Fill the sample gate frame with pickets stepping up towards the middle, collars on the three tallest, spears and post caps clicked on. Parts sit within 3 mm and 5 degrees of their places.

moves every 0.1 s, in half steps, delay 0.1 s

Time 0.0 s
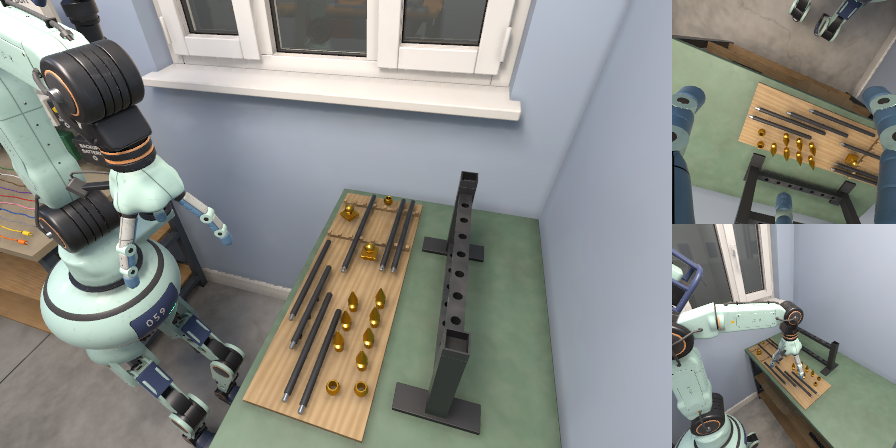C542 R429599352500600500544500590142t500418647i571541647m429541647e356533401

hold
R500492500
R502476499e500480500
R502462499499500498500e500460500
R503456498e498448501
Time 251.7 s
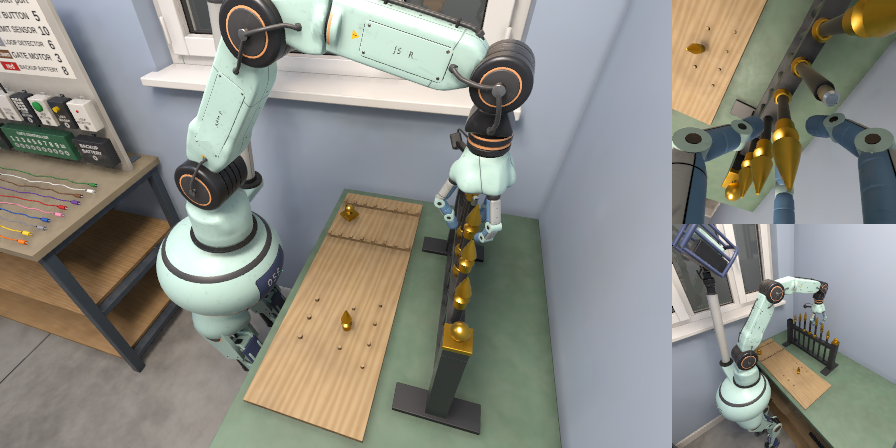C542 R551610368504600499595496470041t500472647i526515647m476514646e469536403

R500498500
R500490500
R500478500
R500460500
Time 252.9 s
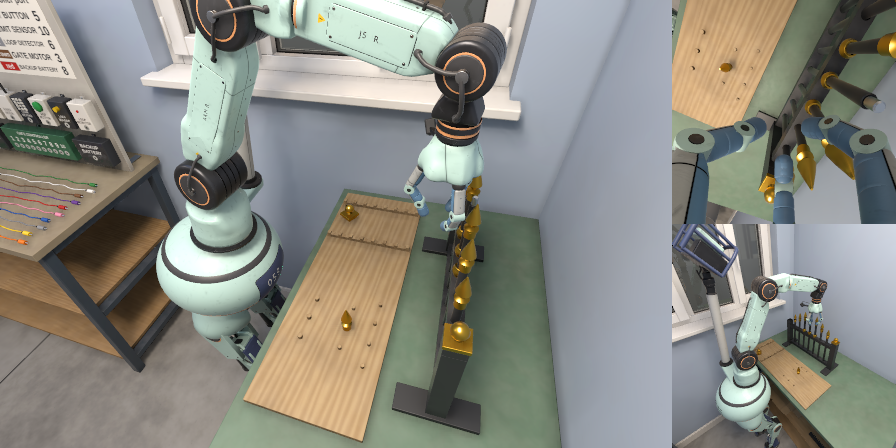C542 R536607370500600505593502463036t500474646i523513646m477513647e459531405

R437612494499512503500
R431606500499512503500
R425602506498512504500
R418600510497512502500
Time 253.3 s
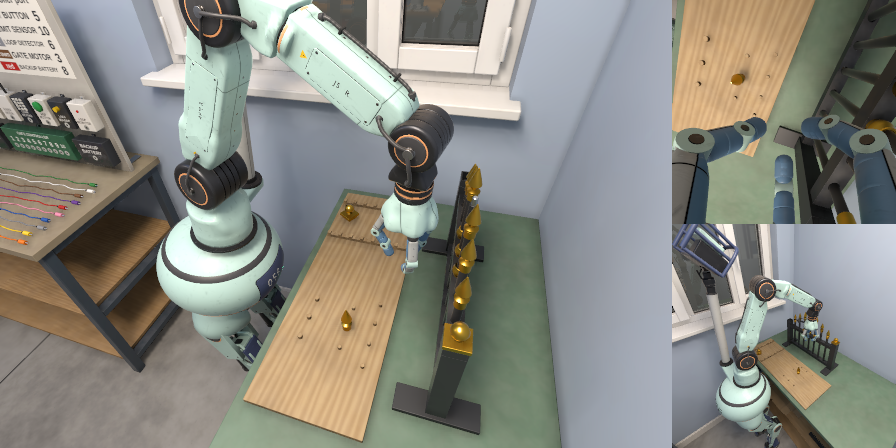C542 R521632369498600505589504454036t500474646i523513646m477513647e456529405

R417598513497512499500
R418596510496512498500
R424598509495512499500
R438594508495512499500
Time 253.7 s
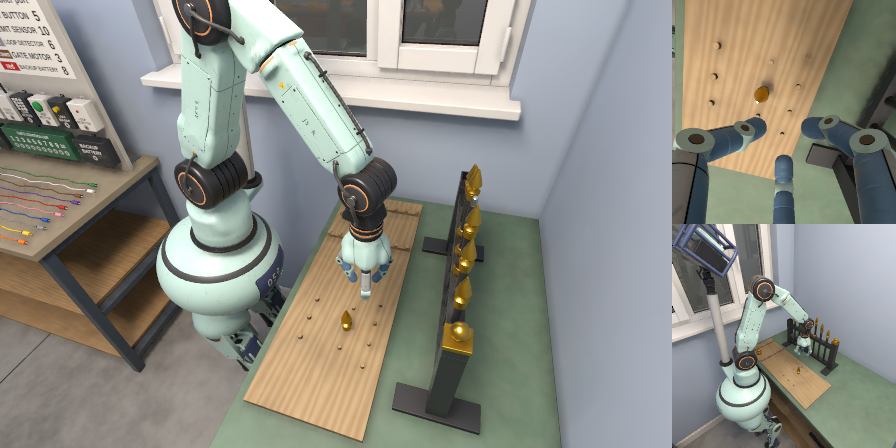C542 R503654371499600503584502446036t500474646i523513646m477513647e453528405

R453582506495510499500
R473556501
R489532501
R497516502
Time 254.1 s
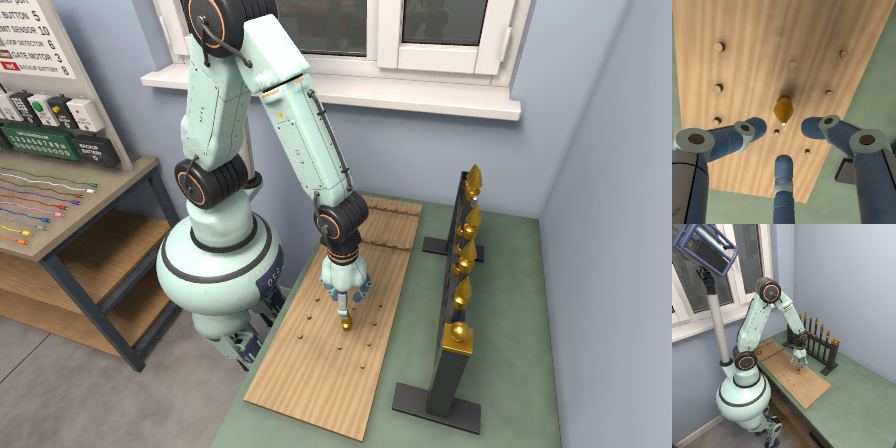C542 R495669372500600500581500441036t500474646i523513646m477513647e458531400

hold
hold
hold
R502508499
R502518499
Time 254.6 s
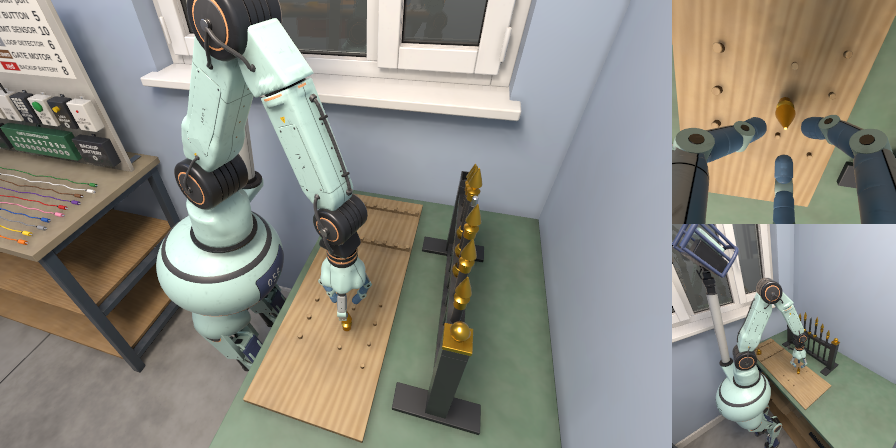C542 R494671373500600500581500441036t500474646i523513646m477513647e460532399

R502532499
R502542499
R500542500
R500538500
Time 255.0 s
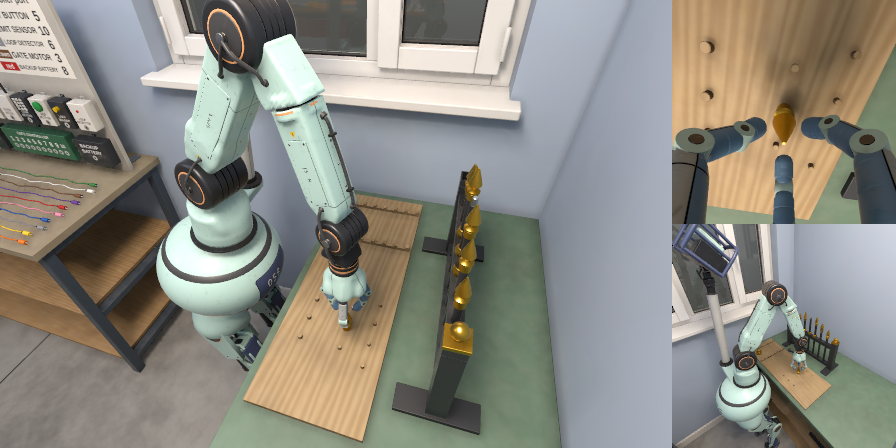C542 R495678372500600500581500441036t500474646i523513646m477513647e465536396

R500534500
R500532500
R498524501
R500516500
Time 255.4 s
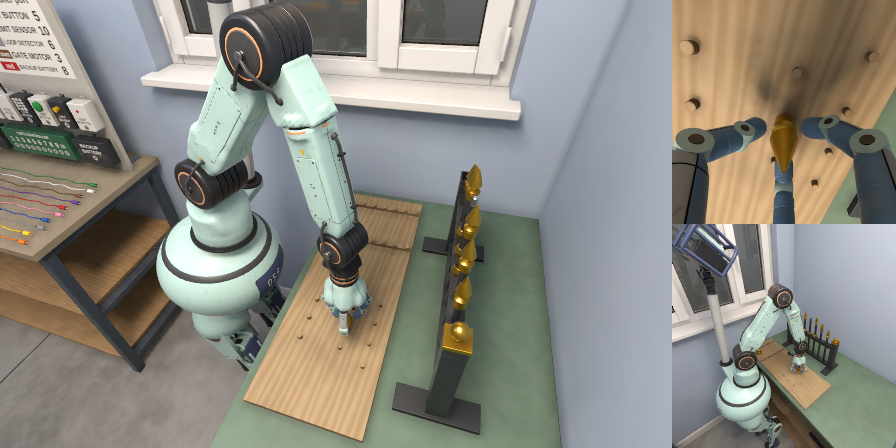C542 R495686372500600500581500441036t500474646i523513646m477513647e471541392

hold
R500502500
hold
hold
Rt500504500i496498500m504498500
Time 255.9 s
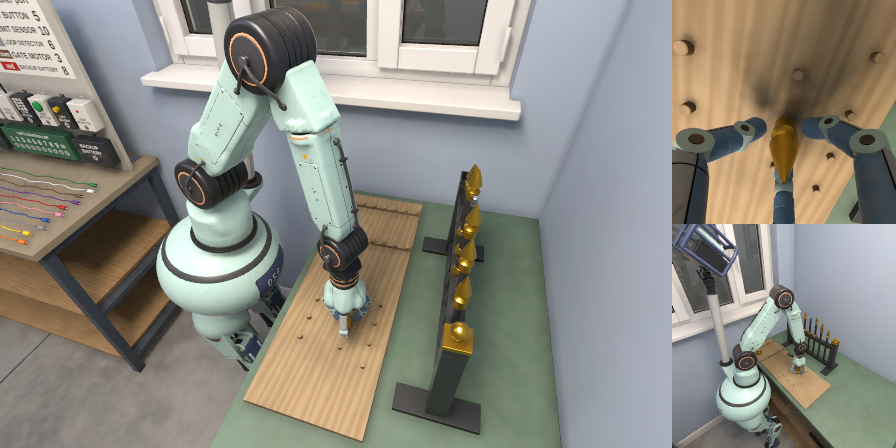C542 R495687372500600500581500441036t500474646i523513646m477513647e472542391

hold
Rt500504500i496498500m504497500
Rt500504500i496498500m505497500
Rt500504500i496498500
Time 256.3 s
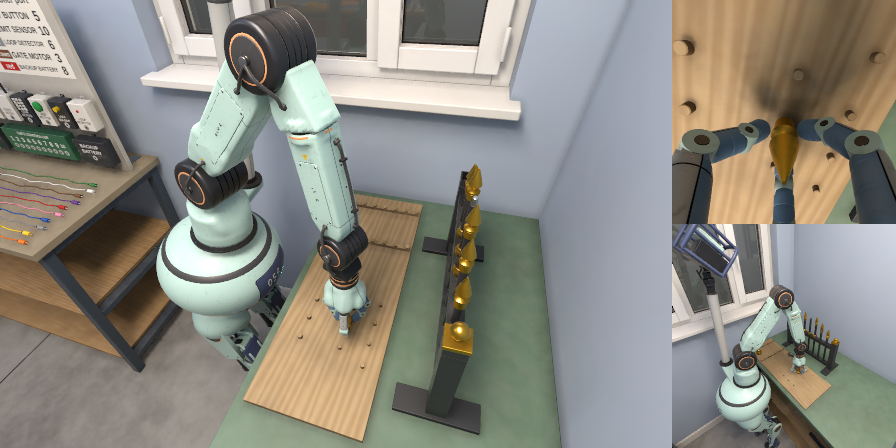C542 R495687372500600500581500441028t500478646i519511646m481511647e472542391

Rt500504500i496498500m505498500
Rt500504500i496497500m505497500
Rt500504500i496497500m505497500
Rt500504500i496497500m505497500
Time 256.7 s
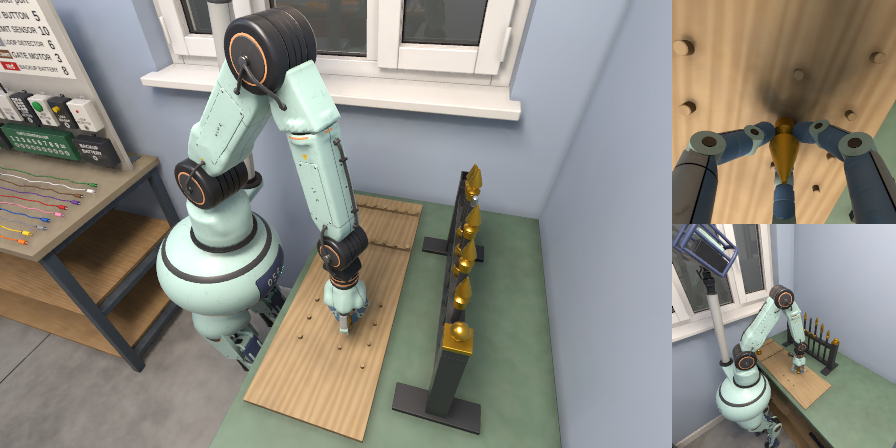C542 R495687372500600500581500441018t500483646i515509647m486508647e472542391

Rt500502500i500500499m500500499
Rt500505497i492496495m508495495
Rt500505497i492496496
Rt500506497i491495496m510494495
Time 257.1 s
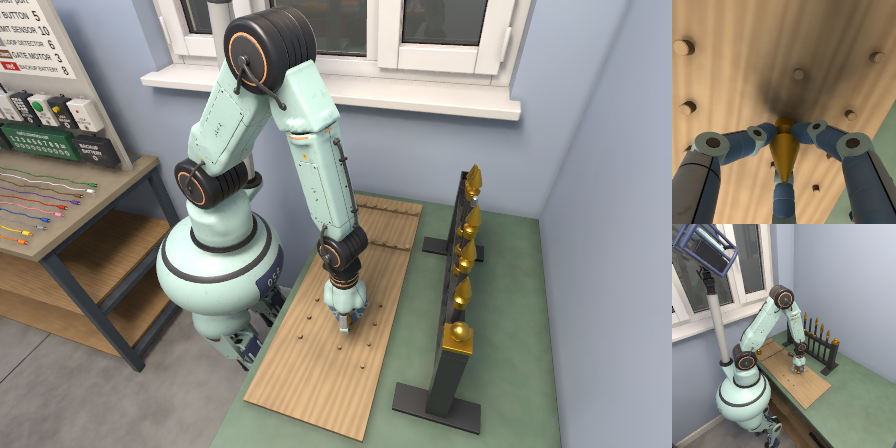C542 R495687372500600500581500441014t500485646i513508646m488507646e472542391

Rt500506498i491495496
Ri490494495m511494495
Rt500507497i489494495m512494494
Rt500508496i488493494m513493493
Rt500509496i487493493m514493493
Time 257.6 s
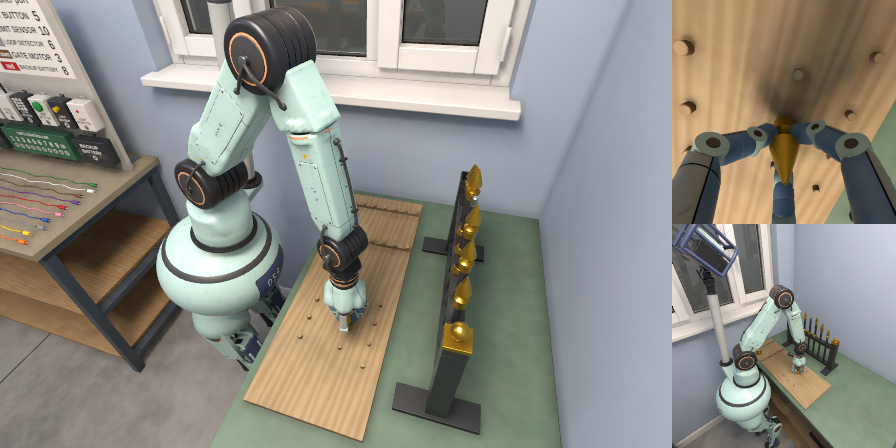C542 R495687372500600500581500441013t500485646i513507646m488506646e472542391

R500494500t500510495i486493492m515492492
R500486500t500511495i485492491m516492491
R505468501i483491491m517491490
R513446502502500499500t500512494i482491490m518491489
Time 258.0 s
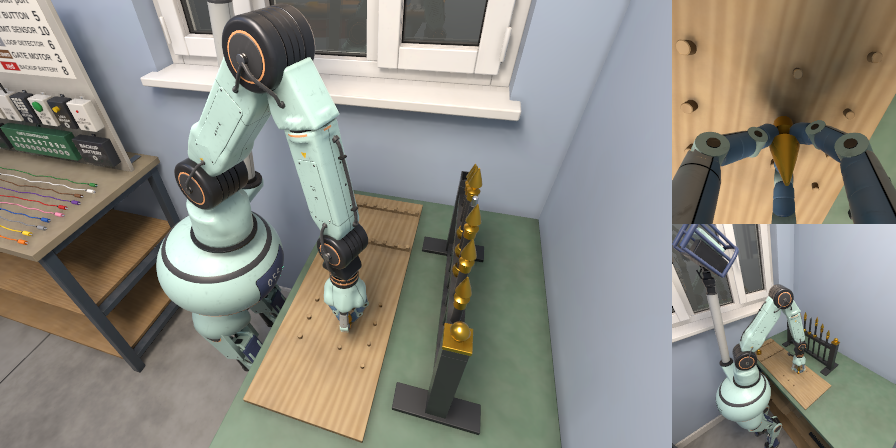C542 R495686372500600500581500441012t500486646i513507646m489506647e471541391

R530422504504496500500t500512494i481490489m519490489
R545404507506492503500t500513493i480490487m520489487
R561392509506490503500
R569386512505490501500
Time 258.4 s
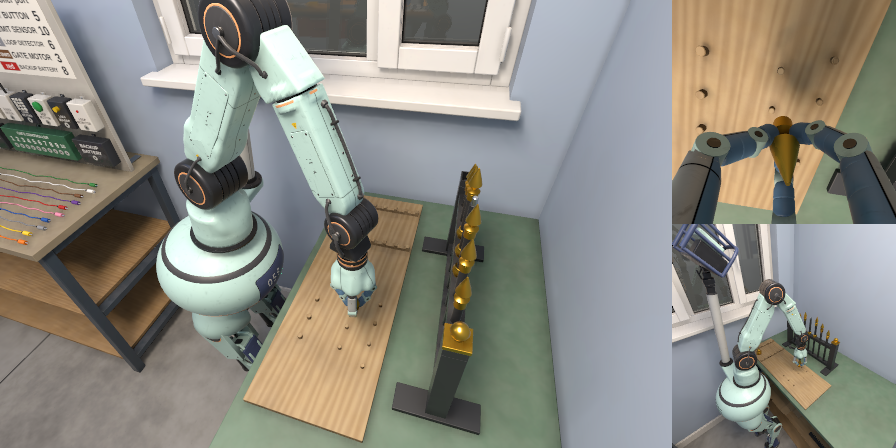C542 R501670373499600502583502444011t500486646i513507646m489506647e462533399

R571386512505488501500
R573384511504488500500
R571386512503490501500
R571384515503490501500
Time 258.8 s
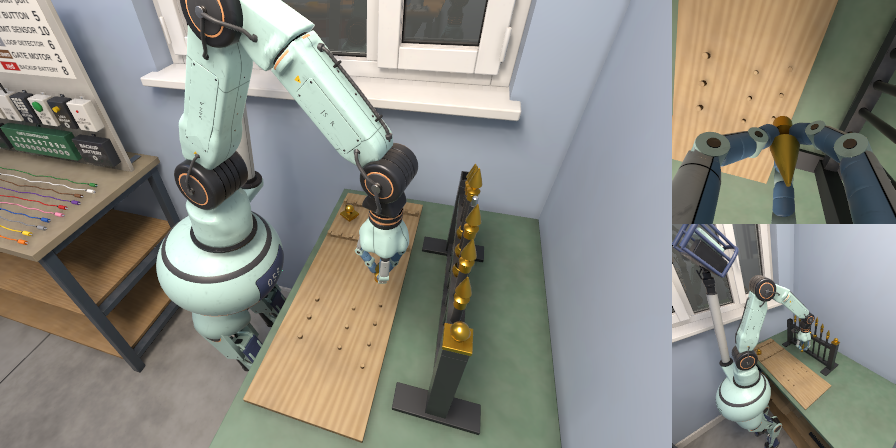C542 R516644376499600505587504451011t500486645i513507646m489506647e456529406

R569384516503490501500
R569384516502490499500
R571384515500490496500
R573388511497490495500
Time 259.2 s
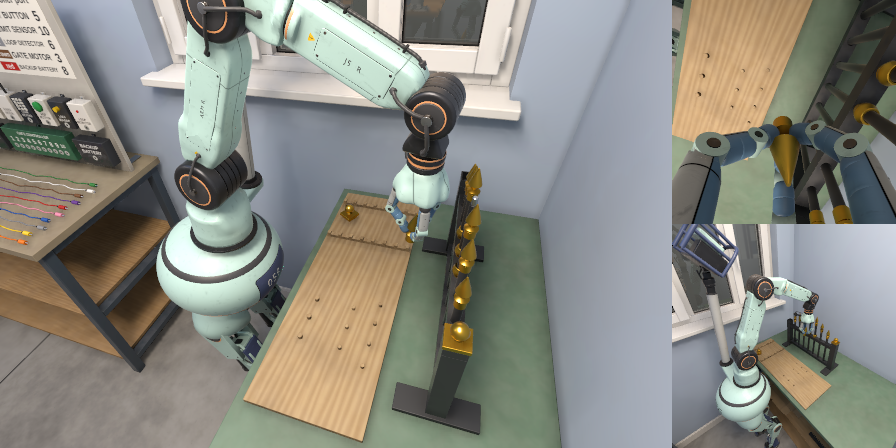C542 R531618379498600506590504457011t500486645i513507646m489506647e456529408

R579394510495490491500
R582408506494488490500
R573440502493488492500
R557474500494490494500
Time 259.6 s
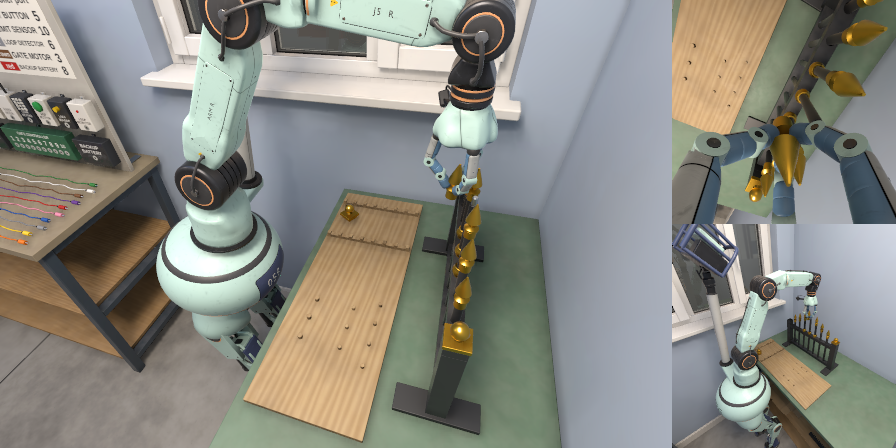C542 R547595381503600502594498465011t500486645i513507646m489506647e462531408

R535500501
R516510500499498498500t500513493i479490487m521490486
R504508500
hold
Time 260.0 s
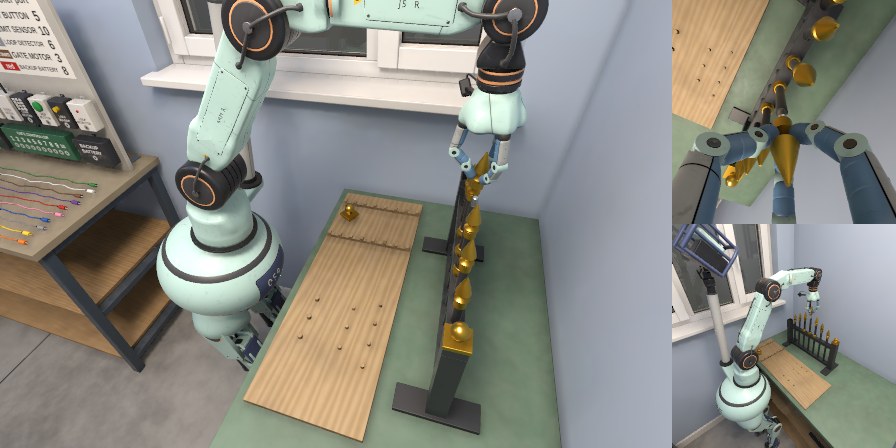C542 R555593382506600500595495469011t500486645i513507646m489506647e469535407

hold
hold
R500502500
R499508498499500498500
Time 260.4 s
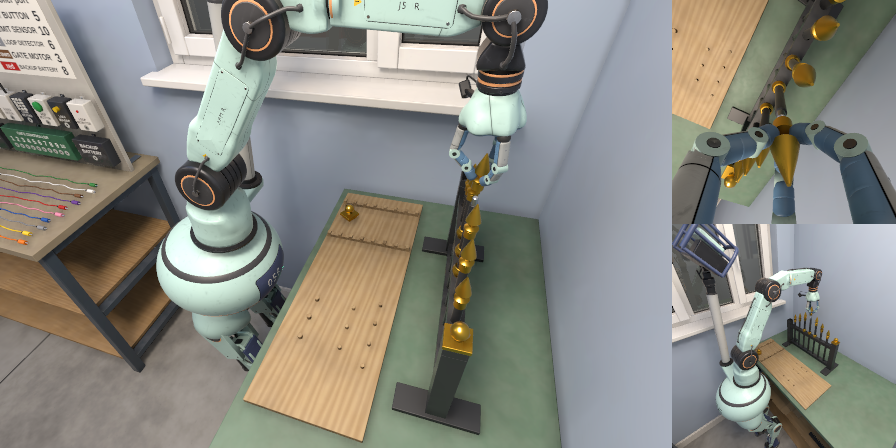C542 R556593382506600500595494469011t500486645i513507646m489506646e469535407

R499510498
R499510498497500499500
R500510500
R500512500499500498500
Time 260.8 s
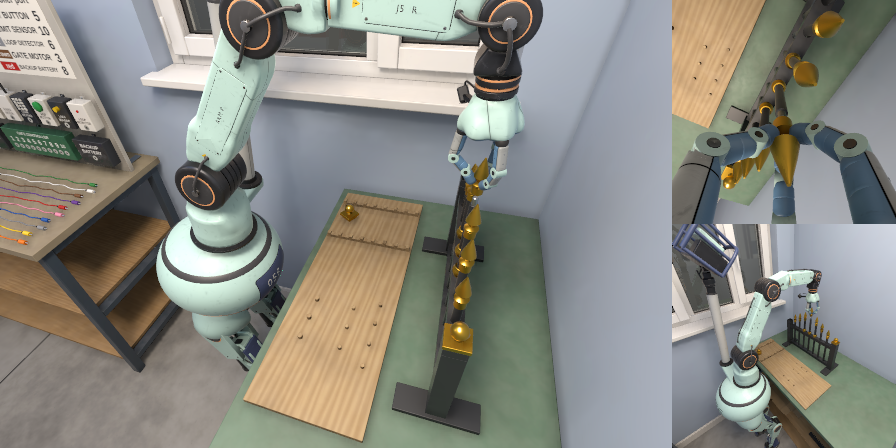C542 R555595381507600498595493469011t500486645i513507646m489506646e468534408

R499512498499500498500
R499510498
R500512500
R501512502
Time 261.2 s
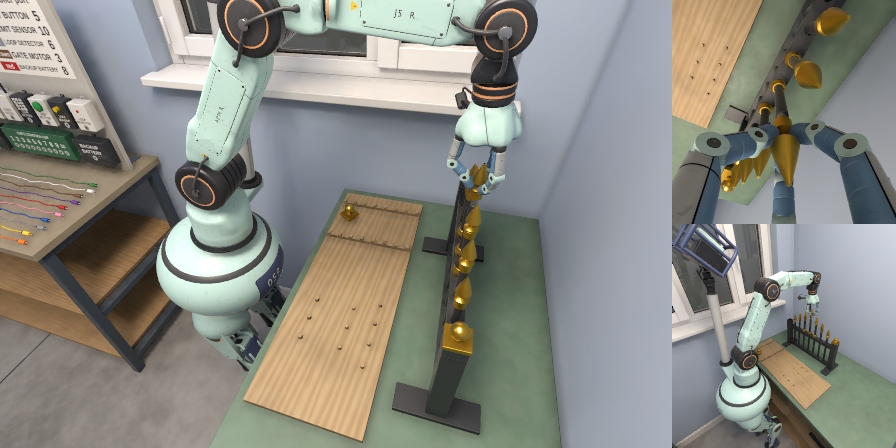C542 R555598381508600498595492469011t500486645i513507646m489506646e467534408

R500512500
R500512500
R500514500
R500514500
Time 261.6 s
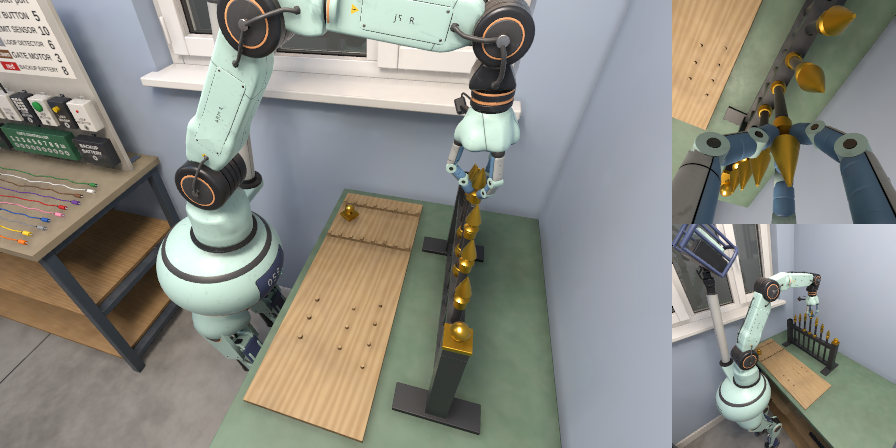C542 R555600381508600498595492469011t500487645i513507646m489506646e467534408

R500516500
R500518500
R502518499
hold
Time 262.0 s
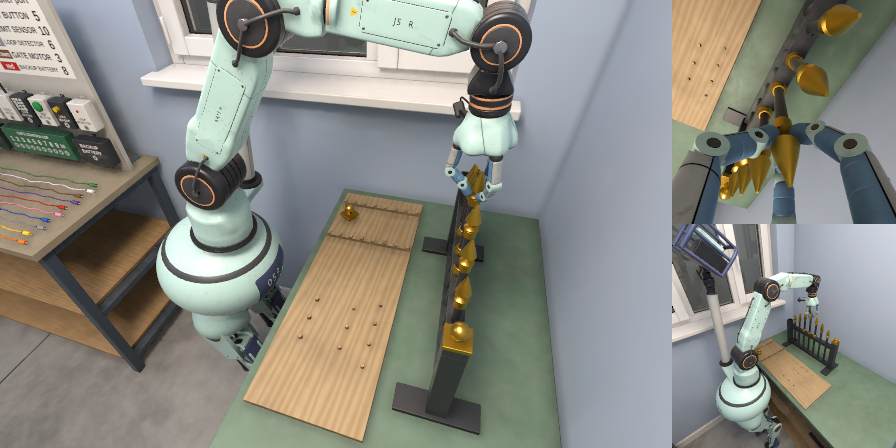C542 R555602381508600498595492469011t500487645i513507646m489507646e467534408

hold
R502508499t500507497i486494493m514494493
R502504499t500501499i497499499m503499499
Rt500498500i501501500m499501500
R500504500t500496500i503502500m497502500
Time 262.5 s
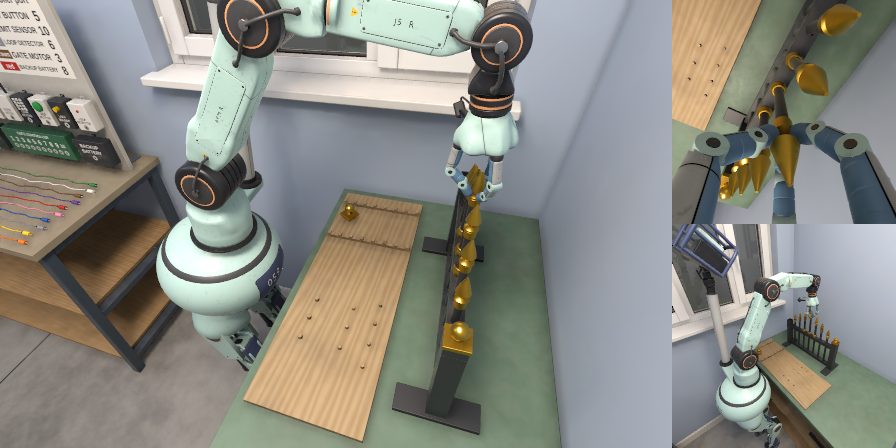C542 R555602381508600498595492469012t500486645i513508646m488507647e467534408

Rt500492501i508504500m491505500
Rt500487501i510506500m488507500
Rt500486501i510506500m488507500
Rt500495501i505503500m495503500
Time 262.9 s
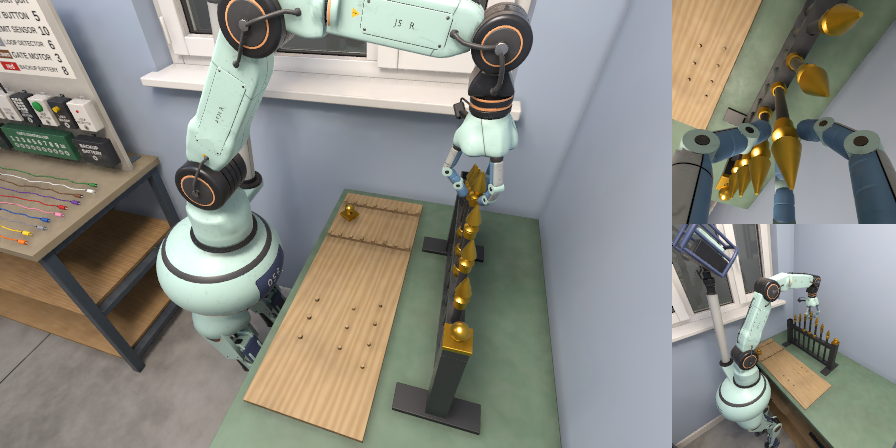C542 R555602381508600498595492469031t500476646i521512646m480512646e467534408

Ri501500500m499500500
hold
hold
R500490500t500501500
